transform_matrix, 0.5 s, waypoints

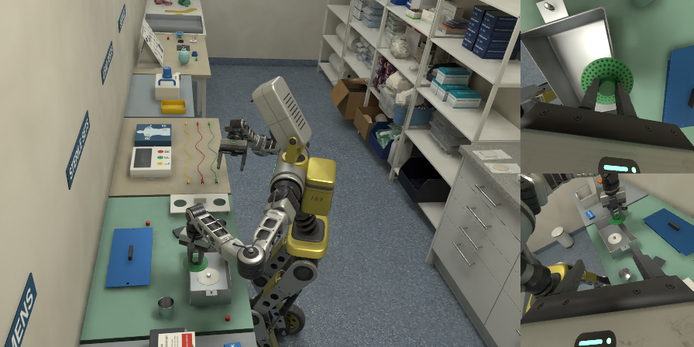R 300 -45 305, -6 87 -49, 100 3 -6, 86. L 339 333 124, 1 1 -100, 99 -16 0, 29. Base. Camera -12 1587 1348, 10 -84 -54, -98 -16 8
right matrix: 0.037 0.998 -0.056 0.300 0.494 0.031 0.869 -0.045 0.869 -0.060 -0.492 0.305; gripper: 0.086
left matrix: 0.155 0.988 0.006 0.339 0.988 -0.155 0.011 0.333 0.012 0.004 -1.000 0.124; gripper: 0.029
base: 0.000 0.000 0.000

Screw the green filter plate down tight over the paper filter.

right matrix: -0.100 0.980 -0.173 0.327 0.579 0.198 0.791 0.041 0.809 -0.021 -0.587 0.205; gripper: 0.072
left matrix: 0.038 0.999 -0.001 0.300 0.999 -0.038 0.003 0.292 0.003 -0.001 -1.000 0.112; gripper: 0.022
